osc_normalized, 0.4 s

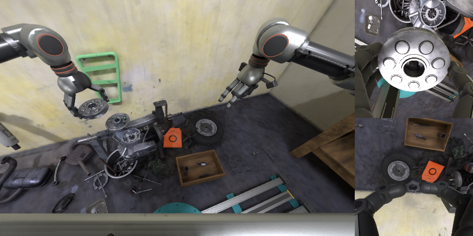R 542 -279 777, 0 0 -100, -43 90 0, 18, tips 0 -20 129, 23 90 138, 0 16 130, -23 90 138. L 498 360 770, 0 0 -100, 72 -69 0, 101, tips 0 60 146, 23 -53 147, 0 -58 147, -23 -55 147. Base. Head 0 49. Camera 129 0 1111, 66 0 -75, 0 -100 0

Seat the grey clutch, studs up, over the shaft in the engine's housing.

[0.000, 0.000, 0.000, 0.000, 0.000, 0.000, 0.95, 0.000, 0.000, 0.000, 0.000, 0.000, 0.000, 0.000, 0.000, 0.000, 0.000, 0.000, 0.000, -0.063, 0.261, -0.460, 0.000, 0.001, 0.024, -0.36, 0.000, 0.000, 0.000, 0.000, 0.000, 0.000, 0.000, 0.000, 0.000, 0.000, 0.000, 0.000, 0.000, 0.000, 0.000, 0.000, 0.000]
